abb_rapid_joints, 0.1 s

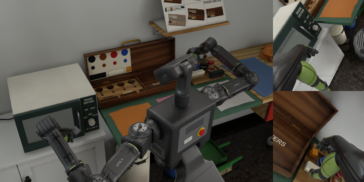R joints 117 99 -88 113 -102 78 -154, 395 -498 135, 13 -3 -99, 97 -22 14, 62, tips 15 8 124, 23 86 125, 6 85 125, -10 40 66, -21 39 60. L joints 90 114 -62 110 123 -93 -42, 234 472 123, -6 6 -100, -70 71 9, 96, tips 15 12 123, 21 -106 124, 4 -106 125, -13 -107 122, -28 -104 102. Torso joints 279. Base. Camera -673 814 1056, 64 -52 -57, -63 -78 0
T_ROB_R: MoveAbsJ [116.7,98.9,-87.6,113.1,-102.5,77.8,-154.3], vmax, fine, tool0;
T_ROB_R: g_MoveTo 62.2;
T_ROB_R: Set_thumb [15.0,8.1,124.3];
T_ROB_R: Set_index [23.5,85.6,125.3];
T_ROB_R: Set_middle [6.0,85.0,125.2];
T_ROB_R: Set_ring [-9.7,40.4,66.3];
T_ROB_R: Set_little [-21.4,38.8,59.6];
T_ROB_L: MoveAbsJ [89.9,114.4,-62.4,109.8,123.4,-93.0,-41.9], vmax, fine, tool0;
T_ROB_L: g_MoveTo 96.0;
T_ROB_L: Set_thumb [15.1,12.0,123.1];
T_ROB_L: Set_index [21.1,-105.7,124.2];
T_ROB_L: Set_middle [4.0,-106.2,125.3];
T_ROB_L: Set_ring [-12.5,-106.9,121.5];
T_ROB_L: Set_little [-28.1,-104.4,102.2];
Set_torso [278.8];
Set_base [0.0,0.0,0.0];

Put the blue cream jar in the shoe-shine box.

T_ROB_R: MoveAbsJ [115.1,100.0,-87.7,106.2,-102.2,74.2,-160.5], vmax, fine, tool0;
T_ROB_R: g_MoveTo 62.1;
T_ROB_R: Set_thumb [15.1,7.8,124.3];
T_ROB_R: Set_index [23.4,85.8,125.3];
T_ROB_R: Set_middle [6.0,85.0,125.3];
T_ROB_R: Set_ring [-9.7,40.5,65.9];
T_ROB_R: Set_little [-21.5,38.8,59.5];
T_ROB_L: MoveAbsJ [89.9,114.5,-62.6,109.9,123.4,-92.8,-42.0], vmax, fine, tool0;
